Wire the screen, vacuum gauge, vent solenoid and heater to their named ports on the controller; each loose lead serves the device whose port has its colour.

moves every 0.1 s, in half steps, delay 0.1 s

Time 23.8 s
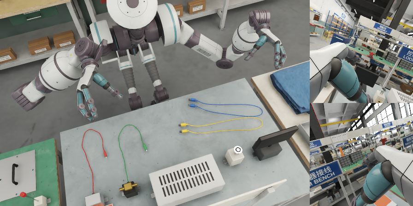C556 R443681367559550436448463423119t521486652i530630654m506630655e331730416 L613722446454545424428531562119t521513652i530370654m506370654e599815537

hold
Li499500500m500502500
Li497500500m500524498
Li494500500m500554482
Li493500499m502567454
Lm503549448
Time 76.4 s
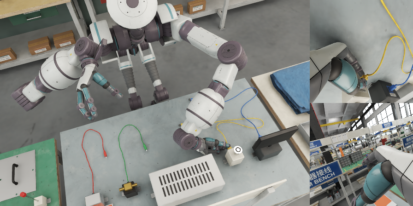C556 R443681368559549436448463423119t521486652i530630654m506630655e331730416 L570791367599509493509400499000t523456652i525428654m509444579e576715447

L515504474
L519504470
L519504470
L520504471
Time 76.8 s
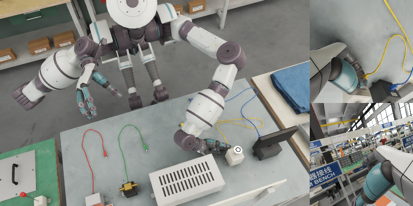C556 R443681368559549436448463423119t521486652i530630654m506630655e331730416 L570791365599509493509400498000t526454651i525427654m509444579e576716446

L520504473
hold
hold
L516502484
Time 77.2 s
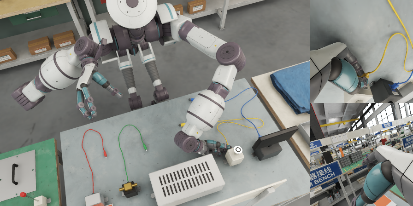C556 R443681368559549436448463423119t521486652i530630654m506630655e331730416 L571791364599509493509400498000t528453651i525426654m509444579e575716446

L512502489
L508504496e496492499
L504504501
L501504504
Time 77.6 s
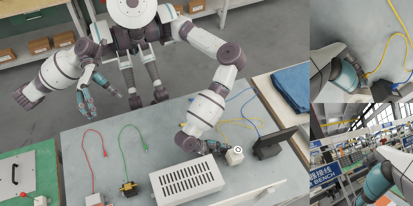C556 R443681367559549436448463423119t521486652i530630654m506630655e331730416 L571791365599509493509400499000t526453651i524426654m509444579e576714446

L499504504
hold
hold
hold
hold
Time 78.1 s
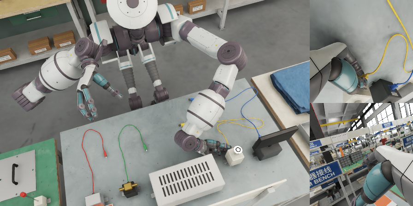C556 R443681367559549436448463423119t521486652i530630654m506630655e331730416 L571791365599509493509400500000t525454651i524426654m509444579e576714447

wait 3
L499502502t501484495i503517494
L497500503t501500500i500501500
L482492515t500501500i500499500
L468480531501504498500
L459462552494520511500t500501499i500501499
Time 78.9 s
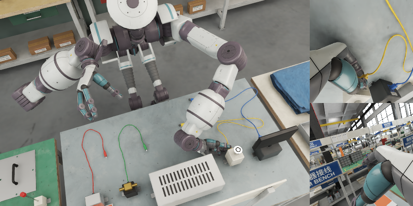C556 R444681367559550437448463423119t521486652i530630654m506630655e331730416 L568790368599508492508400499000t525454652i524424655m509444579e577713447

L462448569490536524500t500502500m500500501e579448584
L470448583489546532500t499504501i500499500m500499504e599452612
L475454585492548535500t498504502m500501508e603468626
L478462583496548537500t498504501m500504508e603488637
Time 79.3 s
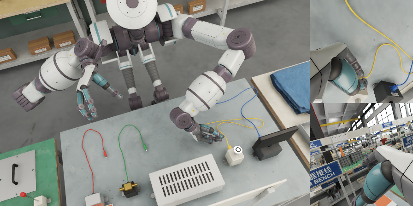C556 R443681367559549437448463423119t521486652i530630654m506630655e331730416 L560781380591523465526403502003t524457652i524424654m509444581e595704469

L479468581498548537500t498503501i500499501m499501508e597504643
L480472582502548539500m499499504e588518646
L482476583504548537500t499501500m500499504e581536648
L483482581508550539500t499500500m500500503e572564643
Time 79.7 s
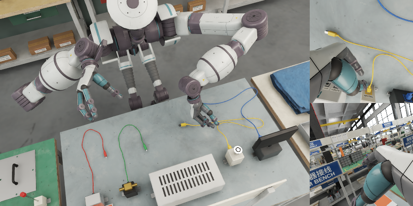C556 R443681367559549437448463423119t521486652i530630654m506630655e331730416 L553775399559546434551415486007t522461653i524423655m508445590e614707499

L487488576511550537500e556566633
L488492572515548537500e542556620
L487494569517548536500e527542602
L488498566521550532500
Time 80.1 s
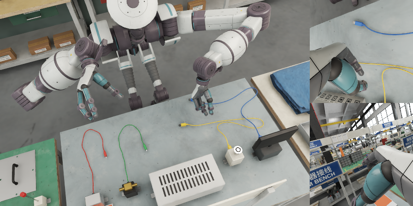C556 R444681367559549437448463423119t521486652i530630654m506630655e331730416 L549773415519564425561433458006t522461653i524423655m508446592e624719524

L489502562523550531500
L491508558526550530500
L490510554528548529500
L490514549531548525500
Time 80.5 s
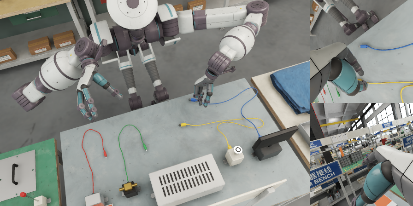C556 R444681367559549436448463423119t521486652i530630654m506630655e331730416 L545775427484575435554452431006t521461653i524423655m508446592e626725533

L492516544533550522500e497506465
L492520537534550518500e495500447
L491524533535550514500e490498431
L491528527539548511500e487500415
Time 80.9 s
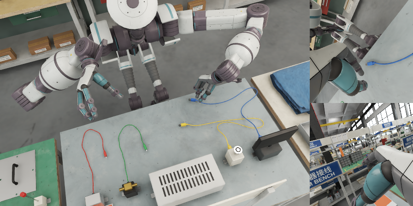C556 R443681367559549436448463423119t521486652i530630654m506630655e331730416 L541779439452582470526481405006t521461653i524423655m508446592e625726523

L494530519539548509500e480506402
L494532511539550505500e475508394
L494536506535548501500e469510392
L496530501526534498500e471506416
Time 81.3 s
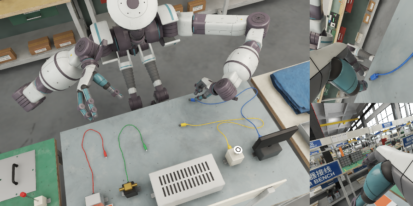C556 R444681367559550436448463423119t521486652i530630654m506630655e331731416 L540785443444583507495505400006t521461653i524423655m508446592e620727503

L497526501515518499500e484508454
L499516502507508498500
hold
hold
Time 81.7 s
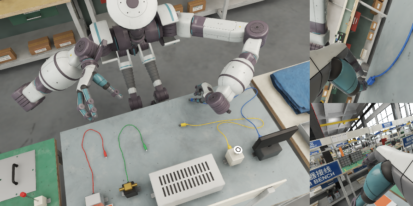C556 R443681367559550436448463423119t521486652i530630654m506630655e331730416 L539790444447582522483515403006t521461653i524423655m508446592e617729496

hold
Lt500501500i500499499
L498504499499502502500t500504500i499496499
L496508501499504504500i499496500
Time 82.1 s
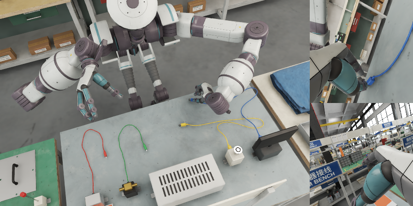C556 R443681367559549436448463423119t521486652i530630654m506630655e331730416 L539790444447582522482515403009t521463653i523421654m508446593e617729496

L494510500497504503500
L494510500
L496510499
L500512500
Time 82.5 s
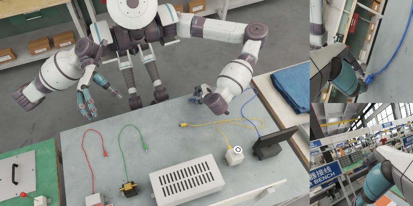C556 R443681367559550436448463423119t521486652i530630654m506630655e331730416 L538792444446581522480513403012t521465653i523419655m508446593e617730495

L500512500
L500512500
L500510500
L500510500
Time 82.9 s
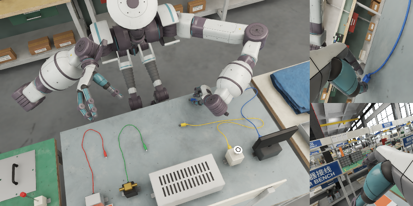C556 R443681367559550436448463423119t521486652i530630654m506630655e331730416 L538795444446581522480513403012t521465653i523419655m508446593e617731495

L500512500
L500512500e499500497
L500512500e499498497
L500500500
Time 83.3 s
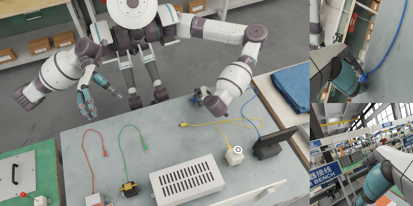C556 R444681367559549436448463423119t521486652i530630654m506630655e331730416 L538797444446581522480513403011t520464653i523419655m508446593e617731495

hold
hold
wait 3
L503502499t500499501i500502500
Lt500496500i500504500
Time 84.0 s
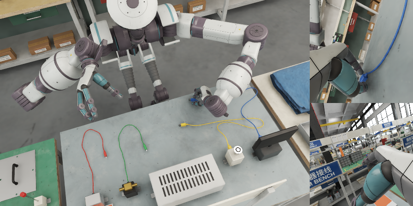C556 R443681367559549436448463423119t521486652i530630654m506630655e331730416 L538797444446581522480513403011t521464653i523420655m508446593e617731495

L503502499t501493499i501508498m500500499
Lt502485496i502515496m500500496
Lt501499500i500501500m500500501
Lt500503501i499496501m500500502
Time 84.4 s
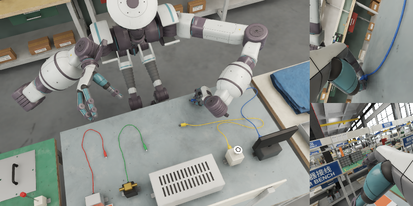C556 R443681367559550436448463423119t521486652i530630654m506630655e331730416 L539797444446581522480513403001t521458652i524427654m508446590e617732495

Lt501500500i500499500m500500501
Lt501496499i501504499m500500496
Lt500499500i500500501m500500501
Lt500501501i500498501m500500502
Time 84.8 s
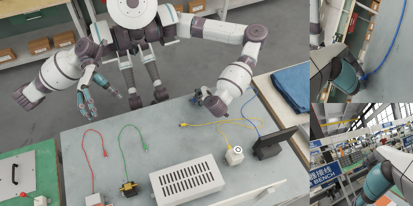C556 R443681367559550436448463423119t521486652i530630654m506630655e331730416 L538797444446581522480513403002t521458652i524426654m509446590e617732495

L498502499t501489497i501510497m500500501
Lt503475491i504525490m500501496
Lt503477492i504522492
Lt502485495i502514495m500500496
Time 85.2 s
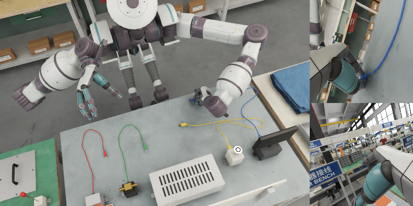C556 R443681367559550436448463423119t521486652i530630654m506630655e331730416 L538797444446581522480513403000t521455652i525427654m509447589e617732495

Lm500500496
Lt502484495i502515494m500500496
Li503516494m500500496
Lt503482494i503517494m500500496
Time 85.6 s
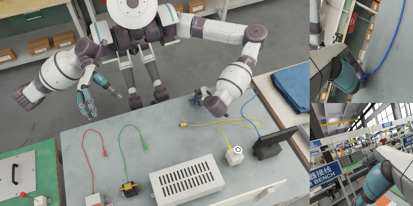C556 R443681367559550436448463423119t521486652i530630654m506630655e331730416 L538797444446581522480513403000t521456652i524427654m509446585e617732495

Li503518494m500500496
Lt503481493i503518493m500500496
Lt503480493i503519493m500499497
Li503520492
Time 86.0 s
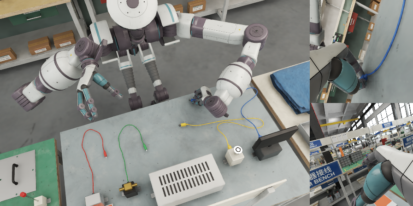C556 R443681367559550436448463423119t521486652i530630654m506630655e331730416 L538797444446581522480513403000t521455652i524427654m509446580e617732495

Lt503479492m500498499
Lt504478492i504521492
Lt503483494i503516494
Lt501494498i501506498m500501500
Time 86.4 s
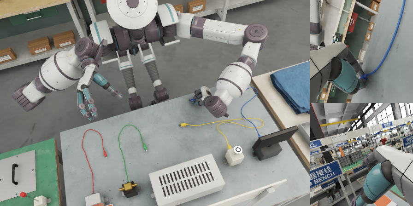C556 R443681367559550436448463423119t521486652i530630654m506630655e331730416 L538797444446581522480513403000t521455652i525427654m509444579e617732495

L500498500t500501500i499500500
Li499500500
Lt500501500i500499500
hold
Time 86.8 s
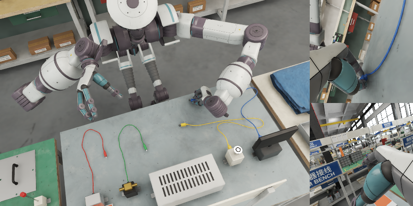C556 R443681367559550436448463423119t521486652i530630654m506630655e331730416 L538797444446581522480513403002t521458653i524425655m509445579e617732495

Lt500503500i500497500
Lt500504500i499496500
hold
Lt501502500i500499500m500501514
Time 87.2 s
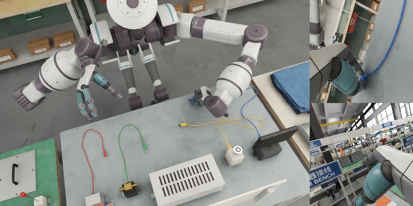C556 R443681367559550436448463423119t521486652i530630654m506630655e331730416 L538797444446581522480513403007t520461652i523422655m509445579e617732495

L500502500t501496500i500504500m500501513
Lt501500501i500500501m500500511
L500502500t501499500i500502499
Lt501501501i500499500
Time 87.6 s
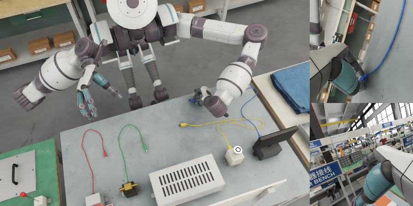C556 R443681367559549436448463423119t521486652i530630654m506630655e331730416 L538797444446581522480513403005t521460653i524424654m509446592e617732495

hold
Lt501502501i500500501
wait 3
Lt501499500i500503499
L498502499t501495500i501506500
hold
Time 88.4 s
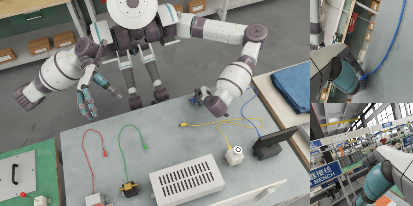C556 R443681367559550436448463423119t521486652i530630654m506630655e331730416 L538797444446581522480513403003t521459653i524426655m509446592e617732495

Lt501498500i500500499
Lt502488496i502513495m500500499
Lt504475490i505526489m500500496
Lt504470487i505530487
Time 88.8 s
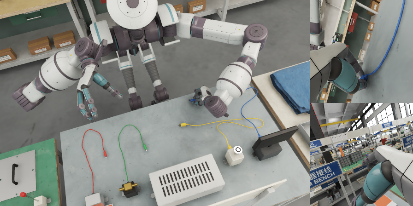C556 R443681367559550436448463423119t521486652i530630654m506630655e331730416 L538797444446581522480513403000t521456653i526428655m509446591e617732495

L500500500t503477491i502524490m500500496
L500502500t504480493i499523491m500500496
Lt507482494i501521492m500500496
Lt507486496i503515495m500500496
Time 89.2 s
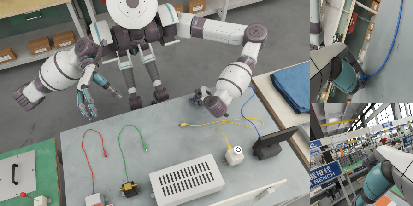C556 R444681367559550436448463423119t521486652i530630654m506630655e331730416 L538797444446581522480513403000t518455652i525428655m509446586e617732494

Lt506484495i501517494m500500496
Lt506485495i502515494m500500496
Lm500500496
Lt504485495m500499497
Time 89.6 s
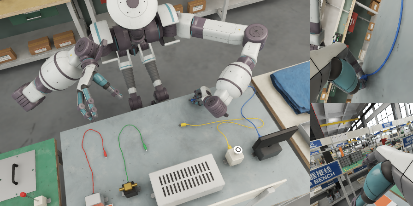C556 R443681367559550436448463423119t521486652i530630654m506630655e331730416 L538797444446581522480513403000t521456653i524428655m509446581e617732494

hold
hold
L501476498
L494454494500498500500
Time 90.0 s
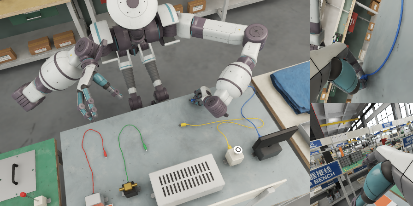C556 R444681367559550436448463423119t521486652i530630654m506630655e331730416 L538795444446581522480514403000t521456653i525428654m509445579e617731495

L461442478489486501500e499472502
L426442462480472504500t504481493i502518493e496466499
L411446444474464502500t504483494i502516494m500499499e492470491
L411454432470460500500t505479493i503520493e490474486
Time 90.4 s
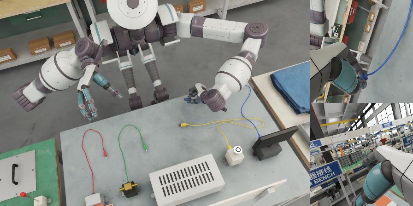C556 R443681367559549436448463423119t521486652i530630654m506630655e331730416 L523782433444583498501499400000t521456653i524428654m509444579e616725494

L415468420470460500500t505475491i504523491e489476482
L423472410469458498500t505472489i505527488e484474473
L430478402468458495500t506469487i506530486e481472470
L438480397468456493500t506466485i506533484e476464466
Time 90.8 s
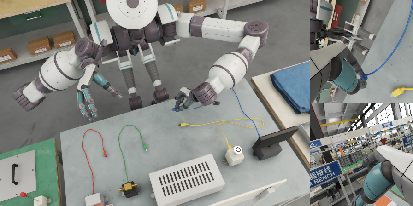C556 R444681367559550436448463423119t521486652i530630654m506630655e331730416 L507776412452581465529477407000t521456652i524428654m509444578e612719487

L446484393468456489500i506533484e471464461
L454488387467454487500e462454455
L465496385467452485500e456442455
L476500384468450481500
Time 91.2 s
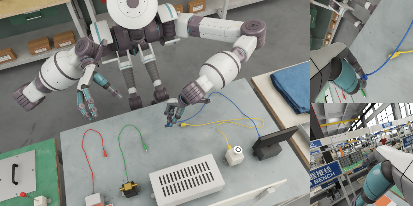C556 R444681367559550436448463423119t521486652i530630654m506630655e331730416 L500774390474575439551457426000t521455652i525428654m509444578e604709477

L487504390470450477500
L497508398473452474500
L508512408474452470500e429452442
L516516417477450469500e426466439
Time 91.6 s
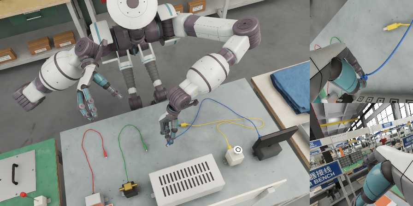C556 R443681367559550436448463423119t521486652i530630654m506630655e331730416 L501776365517561423562432460000t521455652i524428654m509444578e590697465

L521520431479450468500e429490436
L527524446483450464500e426494437
L533528460487450464500e416488437
L532530475489452463500e410482442
